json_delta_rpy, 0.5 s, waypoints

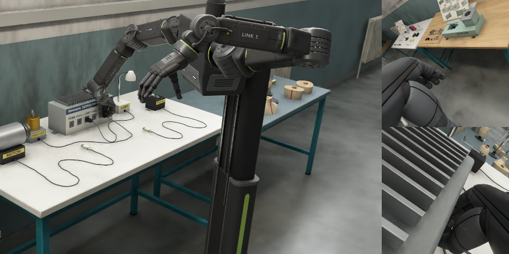R 276 -657 57, 10 -19 -98, -81 -59 4, 13, tips 13 27 105, 18 52 106, 3 52 105, -10 47 102, -23 48 92. L 369 431 525, 0 0 -100, -100 0 0, 81, tips 13 10 103, 18 -89 104, 3 -90 105, -11 -90 102, -24 -88 86. Base. Camera 763 1580 936, -36 -86 -37, -93 35 9

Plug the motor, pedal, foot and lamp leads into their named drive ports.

{"right": {"position": {"x": -6.6, "y": 4.5, "z": 16.1}, "rotation": {"roll": 0.0, "pitch": 0.4, "yaw": -0.3}, "grip": 0.17, "thumb": {"thumb_x": 0.1, "thumb_y": -1.1, "thumb_z": -0.3}, "index": {"index_x": 0.0, "index_y": 1.4, "index_z": 0.1}, "middle": {"middle_x": -0.2, "middle_y": 1.3, "middle_z": 0.3}, "ring": {"ring_x": -0.2, "ring_y": 1.8, "ring_z": 0.4}, "little": {"little_x": 0.1, "little_y": 0.6, "little_z": 0.0}}, "left": {"position": {"x": 0.0, "y": 0.2, "z": -0.1}, "rotation": {"roll": -0.1, "pitch": 0.0, "yaw": 0.0}}, "base": {"forward": -0.2, "left": 0.3, "turn_left": 0.0}}
